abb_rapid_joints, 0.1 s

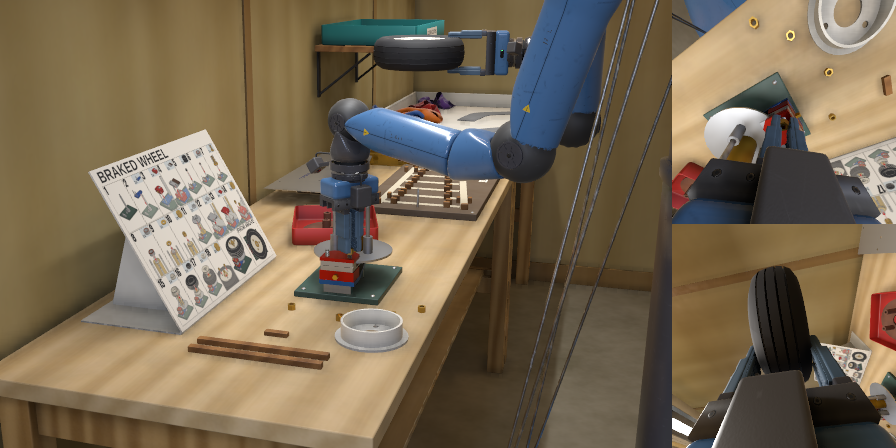R joints 84 -8 124 89 -87 26, 334 -492 401, 100 5 0, 0 0 -100, 68. L joints -24 10 90 0 -100 160, 465 43 105, 0 0 -100, 70 71 0, 12. Torso joints 817. Camera 179 1456 556, 21 -94 -28, -98 -21 -1
T_ROB_R: MoveAbsJ [83.9,-7.9,123.8,88.5,-87.2,25.8], vmax, fine, tool0;
T_ROB_R: g_MoveTo 67.8;
T_ROB_L: MoveAbsJ [-24.0,10.2,89.6,0.1,-99.5,159.6], vmax, fine, tool0;
T_ROB_L: g_MoveTo 12.0;
Set_torso [817.4];

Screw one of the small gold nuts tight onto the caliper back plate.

T_ROB_R: MoveAbsJ [84.0,-8.2,123.4,90.0,-86.6,25.0], vmax, fine, tool0;
T_ROB_R: g_MoveTo 57.7;
T_ROB_L: MoveAbsJ [-24.0,10.0,89.0,0.2,-98.8,148.1], vmax, fine, tool0;
T_ROB_L: g_MoveTo 0.0;
